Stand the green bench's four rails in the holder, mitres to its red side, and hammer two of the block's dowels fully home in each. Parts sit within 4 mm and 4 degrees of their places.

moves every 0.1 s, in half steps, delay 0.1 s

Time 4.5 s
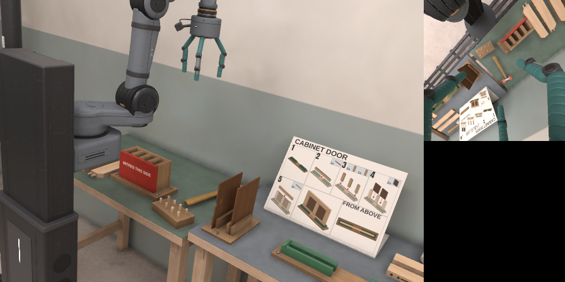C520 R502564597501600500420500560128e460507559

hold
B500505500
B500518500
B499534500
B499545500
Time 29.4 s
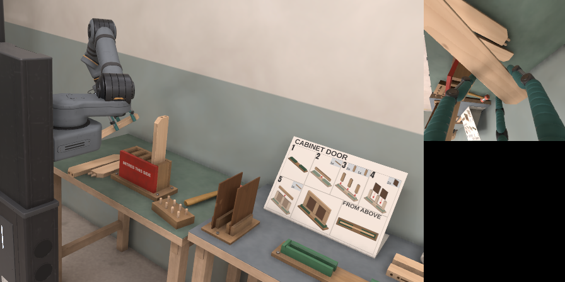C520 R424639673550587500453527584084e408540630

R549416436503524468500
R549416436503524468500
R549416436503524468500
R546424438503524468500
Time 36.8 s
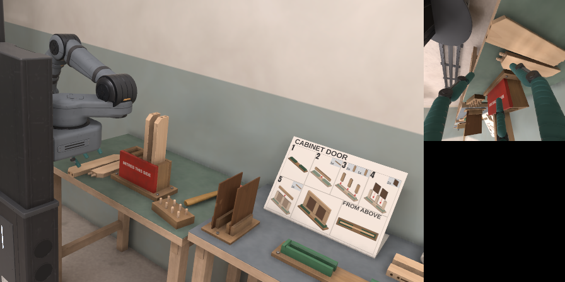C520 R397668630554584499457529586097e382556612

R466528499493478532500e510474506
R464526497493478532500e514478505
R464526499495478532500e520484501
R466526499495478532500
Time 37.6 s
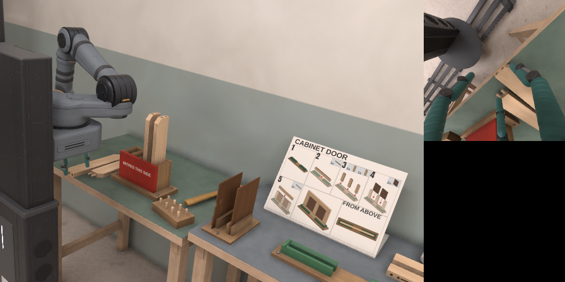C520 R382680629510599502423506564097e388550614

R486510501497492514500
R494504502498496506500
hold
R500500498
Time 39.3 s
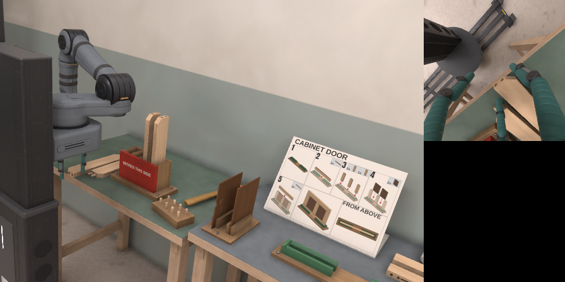C520 R378685629499600501419499559097e386553621

R500510500
R500510500
R500510500
R500510500
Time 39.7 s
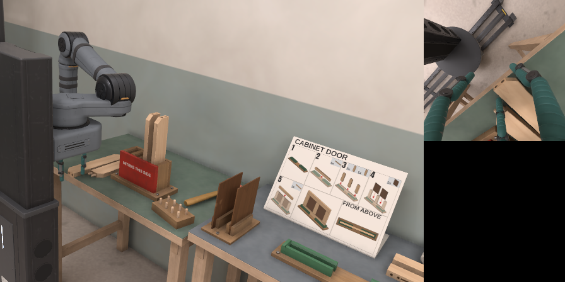C520 R378687629499600501419499559097e386555621

R498508502
R496506504
R494504504
R492502504
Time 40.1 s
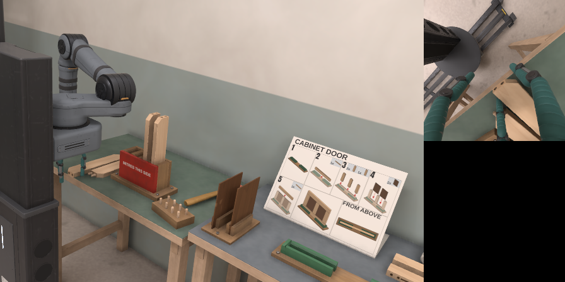C520 R378688629499600501419499559097e386557621

R492500506
R490498508
R490500506
R490500506
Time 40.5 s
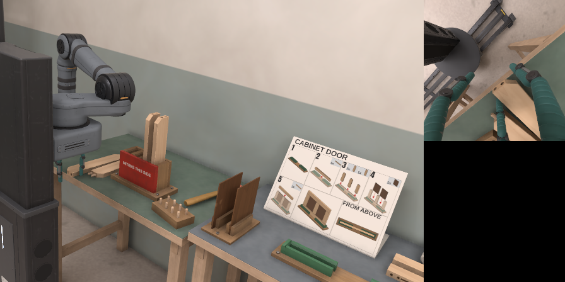C520 R376688631499600501419499559097e384557622

R492500506
R490500506
R490500508
R490500508
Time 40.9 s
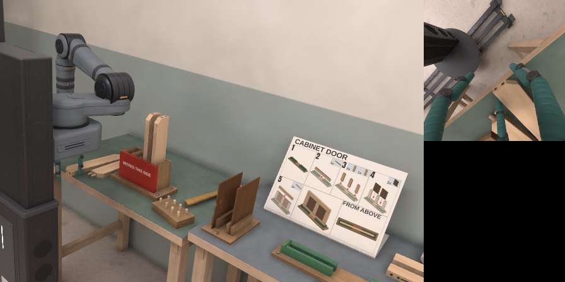C520 R374688632500600501419499559097e383557623

R492500506
R494500504
R496500502
hold
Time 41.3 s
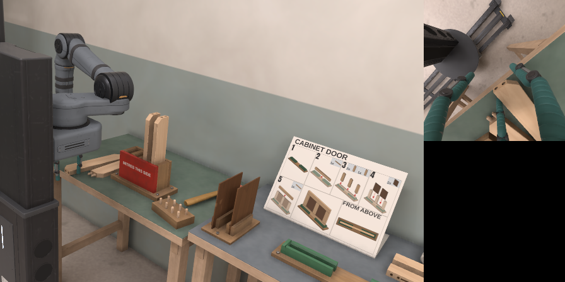C520 R372688633499600501419499559097e381557624

hold
R502500502500502500500
R504500506500506500500
R510500512500510500500
R515498515500512500500
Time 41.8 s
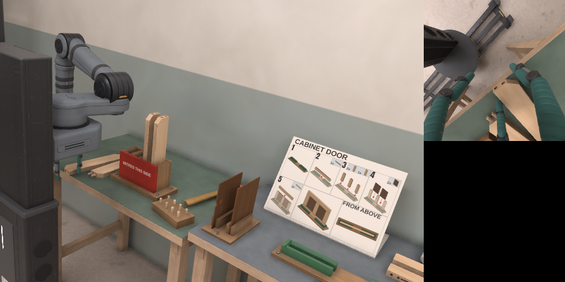C520 R373688634499600501421499561097e382557625

R519498521500510500500
R523498527500506500500
R527500533
R529500535
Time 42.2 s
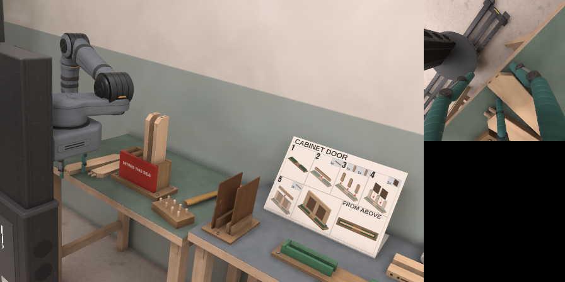C520 R377688638499600501425499566097e386557628

R529500533
R529500533500500500500
R527500531
R525500529
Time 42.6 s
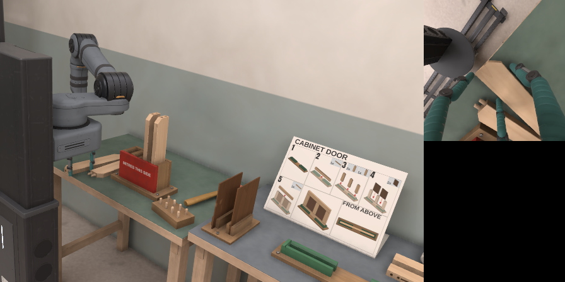C520 R383688646499600501425499566097e392557634

R519500521
R511500514
R504500506
R502500502500500500463
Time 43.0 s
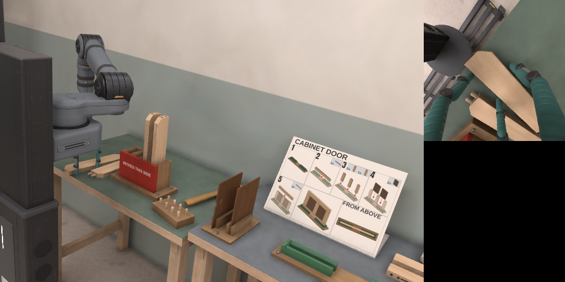C520 R388688651499600501425499566097e396557637

R500500502
R498500502
hold
R498500500500500500500
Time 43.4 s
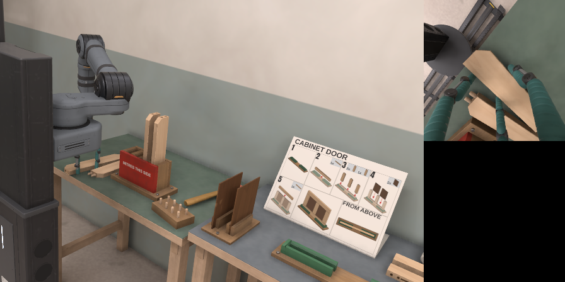C520 R388688651499600501425499566085e396557637

Re470490545
Re470490545
Re470490545
Re470490545
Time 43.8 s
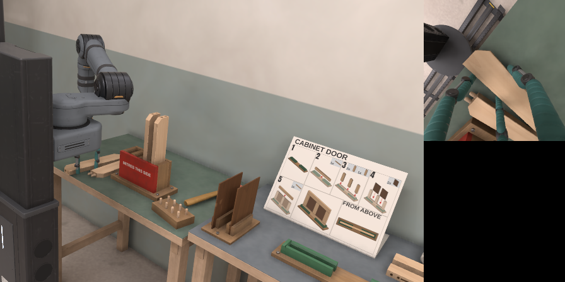C520 R388688651499600501425499567084e396557637

Re472488545
Re472488545
Re472488545
hold
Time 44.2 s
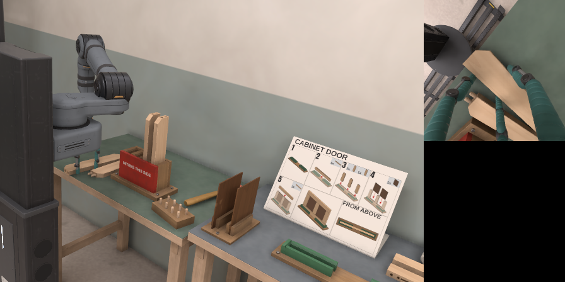C520 R388688651499600501425499567084e396557637

hold
R500490500
R500476500
R502456500498498500500
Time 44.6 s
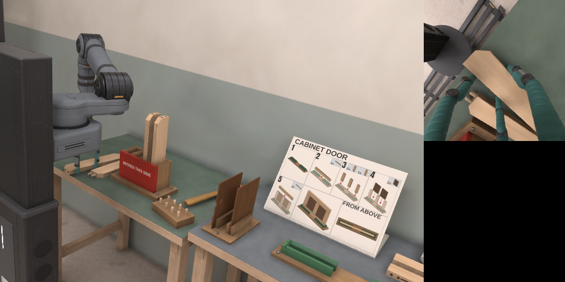C520 R388687651499600500425499566084e396557637

R508440498494496498500
R518436495486490497500
R528438493480484497500
R532442491474480497500
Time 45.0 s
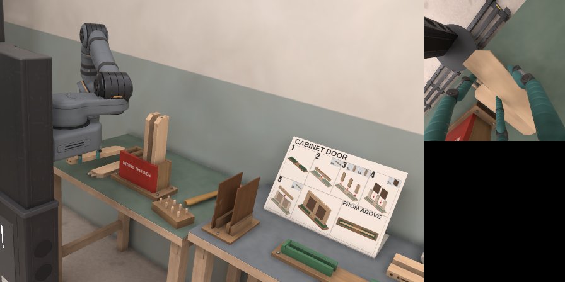C520 R390674650500600493422505562084e400547636

R536442491472478497500
R538442490472478495500
R538442490472478495500
R538442488472478495500
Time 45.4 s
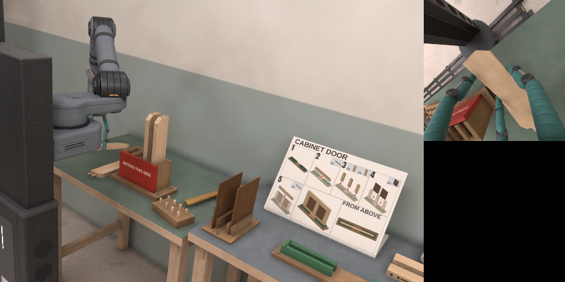C520 R398661648505596472413518546084e406541639

R538442490470478495500
R538444490470478493500
R538444490472478493500
R540442490472478495500
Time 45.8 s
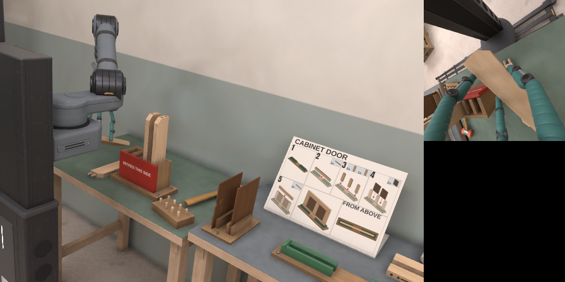C520 R407648645514587453407528525084e408539644

R540440490472478495500
R540442490472478495500
R538442490470476495500
R538442490470476493500
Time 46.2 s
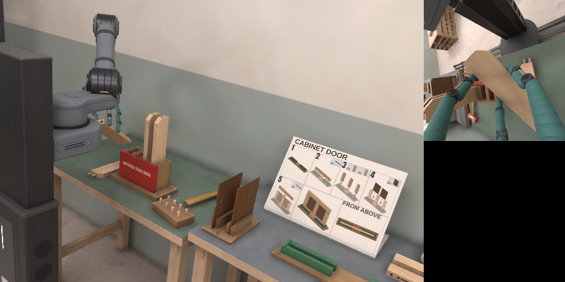C520 R416635643524575439406533503084e407538648

R540442492470476493500
R540442492470476495500
R540442492472478495500
R540440490472478495500
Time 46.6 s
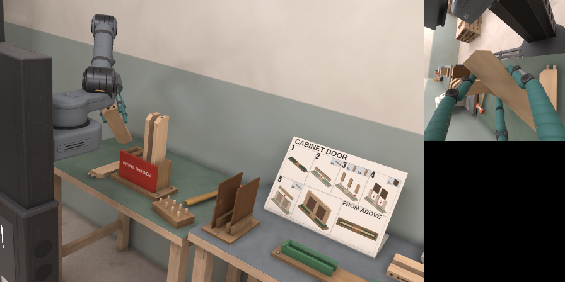C520 R424622641538559429408534479084e405539651

R540440490470476495500
R540440492470476493500
R540440494470476493500
R538442494470476495500
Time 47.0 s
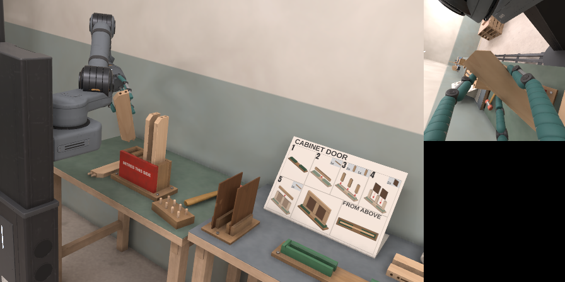C520 R433609639552542426415529457084e403539652

R540444492470478495500
R540452492470478495500
R538464494470478495500
R538480494470476495500
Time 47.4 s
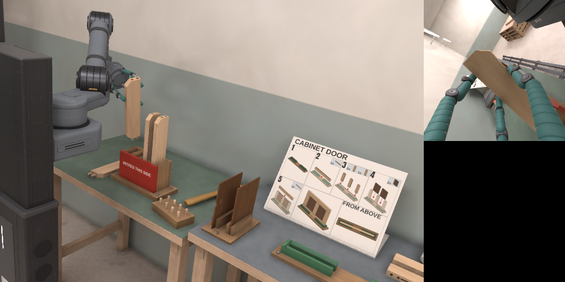C520 R442598637566523428425519437084e401537652

R538496494472478495500
R538508494472478497500
R534516497474480499500
R524514497482486499500
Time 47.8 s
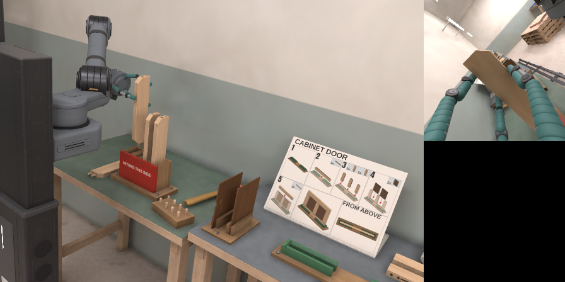C520 R450598636578506437437505422084e399541654

R514508499490492498500
R506502500496496500500
hold
hold
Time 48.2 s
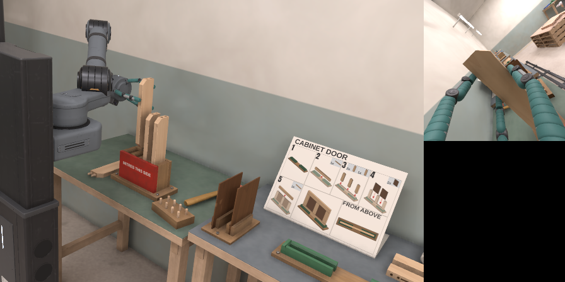C520 R453599636581501442442500419084e398545656

R500500500
hold
hold
hold
R500506500
